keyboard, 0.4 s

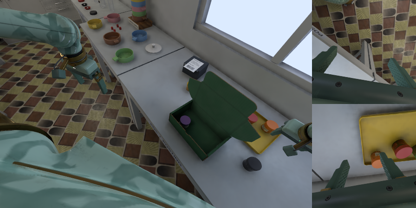R 492 486 173, 25 94 23, -67 -1 75, 66. L -255 383 359, 0 100 0, -90 0 44, 110. Base. Camera 602, 0 82 57, 100 0 0

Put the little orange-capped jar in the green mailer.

R> d34 f16 w69 q1 z3
